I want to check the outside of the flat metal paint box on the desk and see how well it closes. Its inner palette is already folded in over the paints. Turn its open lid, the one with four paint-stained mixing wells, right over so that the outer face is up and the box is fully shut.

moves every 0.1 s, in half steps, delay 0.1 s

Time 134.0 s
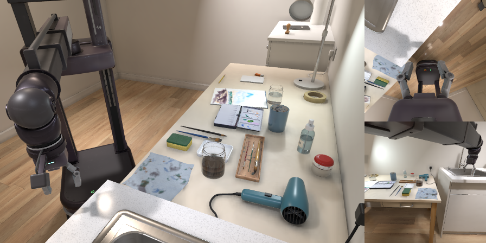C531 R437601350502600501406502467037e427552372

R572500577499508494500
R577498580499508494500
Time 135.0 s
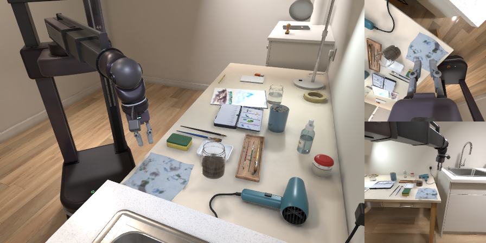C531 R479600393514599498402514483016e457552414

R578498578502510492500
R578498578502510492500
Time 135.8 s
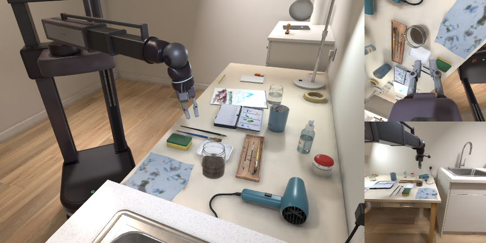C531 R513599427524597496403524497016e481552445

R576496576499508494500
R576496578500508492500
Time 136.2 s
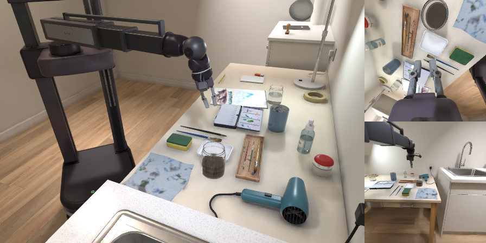C531 R529599444529596494404529503016e494552461

R576496576502508492500
R576496576500508492500
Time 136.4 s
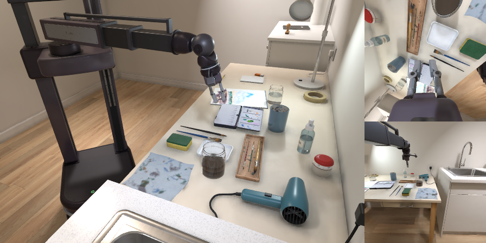C531 R538598452531595494405531507016e501552468

R576496576500508492500
R576496576500510492500
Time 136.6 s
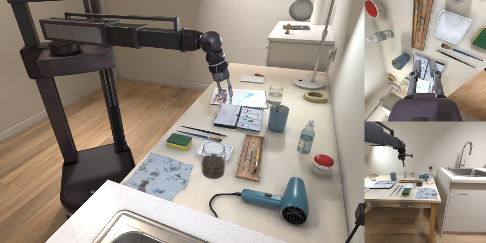C531 R546598461533594492406534510016e507552475

R575496573500510492500
R575496575502508492500
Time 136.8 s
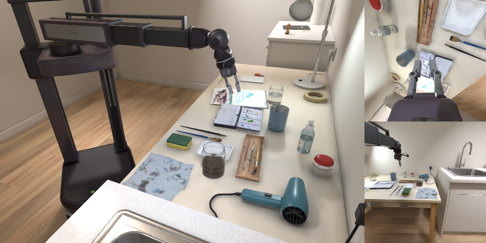C531 R554597469536593491408537513016e514552483

R575496575502508492500
R575496575499508494500
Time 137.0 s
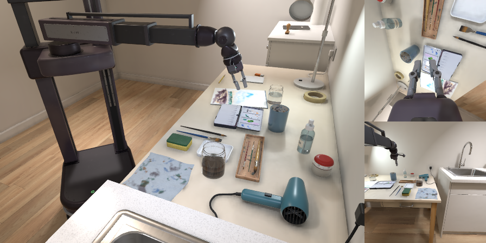C531 R563597477538592490409539516016e520552490

R576496576499508494500
R576494576500510492500
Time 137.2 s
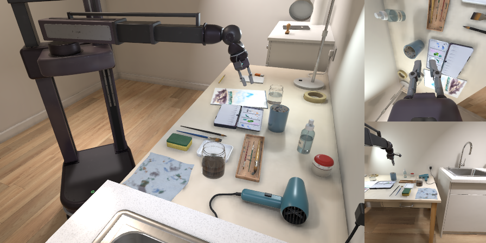C531 R571596486539591488411541519016e528552498

R575494573500510492500
R573494573500508492500
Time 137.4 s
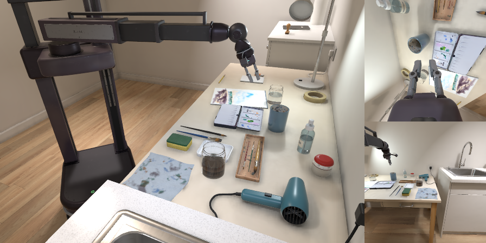C531 R579596494541590487413544522016e534552506

R573496573502508492500
R571496573502508492500
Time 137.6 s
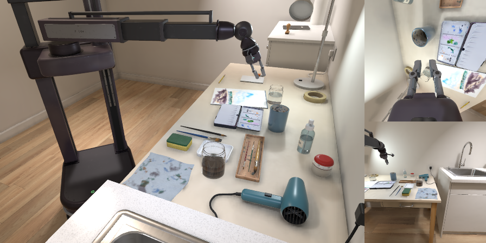C531 R587595502543589486415546525016e541552513

R559496561501508494500
R541496543499506496500
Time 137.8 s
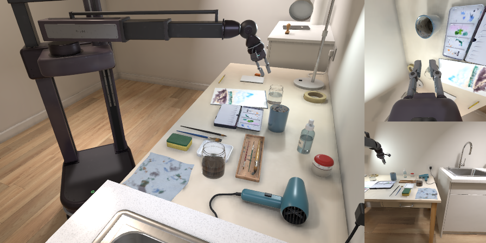C531 R594595509545588485417548528016e547552520

R524496522
hold
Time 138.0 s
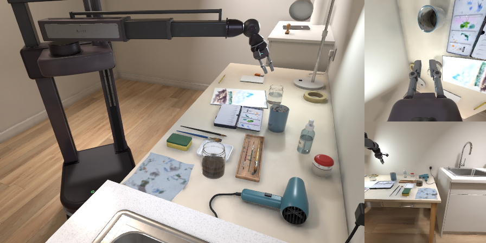C531 R597595512546587483417549529016e550552523

hold
hold
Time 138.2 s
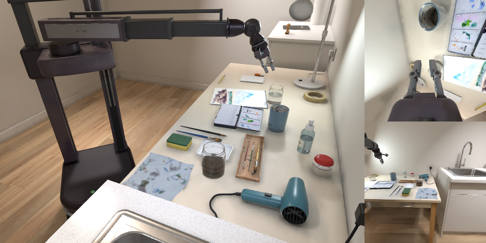C531 R597595512546587484418549529016e550552523

R500502500
R500510500e500510498
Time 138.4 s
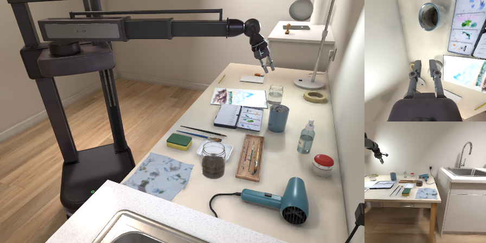C531 R597595512546587484418549529016e550552523

R500520500e500520500
R500532500e500532500
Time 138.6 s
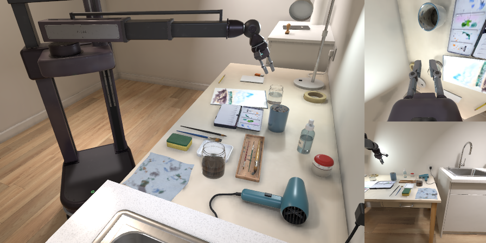C531 R597597512546587484417549529016e550554523

R500542500e502540499
R500550500e502544499
